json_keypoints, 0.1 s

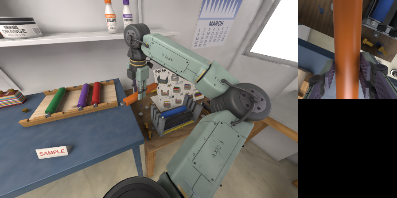R 643 -80 1062, 7 4 -100, -86 -51 -8, 37. Base. Head -15 39. Camera 238 -23 1356, 74 -21 -64, -27 -96 0
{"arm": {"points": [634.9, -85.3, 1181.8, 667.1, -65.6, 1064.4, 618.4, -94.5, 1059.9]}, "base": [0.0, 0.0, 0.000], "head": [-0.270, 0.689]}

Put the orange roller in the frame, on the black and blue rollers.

{"arm": {"points": [621.2, -143.9, 1179.0, 635.9, -138.0, 1059.6, 617.4, -146.0, 1058.7]}}
